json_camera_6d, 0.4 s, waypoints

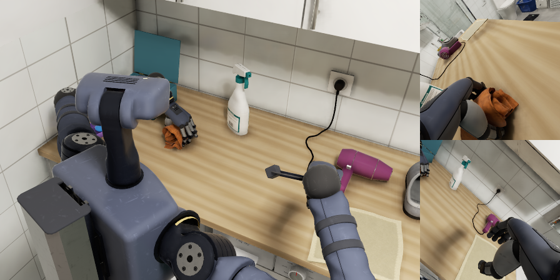R 252 130 1072, 7 65 76, 33 -73 59, 50, tips 15 14 124, 21 79 125, 4 79 125, -12 80 121, -28 81 110. L -118 -2 1607, -1 80 60, -81 -36 46, 58, tips 15 -3 124, 21 -76 126, 4 -76 125, -12 -76 122, -28 -98 105. Base. Camera 980, 1 -80 -60
{"right": {"position": [0.252, 0.130, 1.072], "rotation": [-0.942, -0.210, 0.261, 0.328, -0.734, 0.595], "gripper": 0.050, "thumb": [0.015, 0.014, 0.124], "index": [0.021, 0.079, 0.125], "middle": [0.004, 0.079, 0.125], "ring": [-0.012, 0.080, 0.121], "little": [-0.028, 0.081, 0.110]}, "left": {"position": [-0.118, -0.002, 1.607], "rotation": [-0.585, 0.481, -0.653, -0.811, -0.359, 0.462], "gripper": 0.058, "thumb": [0.015, -0.003, 0.124], "index": [0.021, -0.076, 0.126], "middle": [0.004, -0.076, 0.125], "ring": [-0.012, -0.076, 0.122], "little": [-0.028, -0.098, 0.105]}, "base": [0.000, 0.000, 0.000]}

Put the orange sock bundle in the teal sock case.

{"right": {"position": [0.252, 0.130, 1.073], "rotation": [-0.942, -0.210, 0.261, 0.328, -0.734, 0.595], "gripper": 0.050, "thumb": [0.015, 0.015, 0.124], "index": [0.021, 0.079, 0.125], "middle": [0.004, 0.079, 0.125], "ring": [-0.012, 0.080, 0.121], "little": [-0.028, 0.081, 0.110]}, "left": {"position": [-0.118, -0.002, 1.607], "rotation": [-0.585, 0.481, -0.653, -0.811, -0.359, 0.462], "gripper": 0.038, "thumb": [0.015, -0.021, 0.125], "index": [0.021, -0.072, 0.126], "middle": [0.004, -0.071, 0.125], "ring": [-0.012, -0.073, 0.122], "little": [-0.028, -0.106, 0.101]}, "base": [0.000, 0.000, 0.000]}
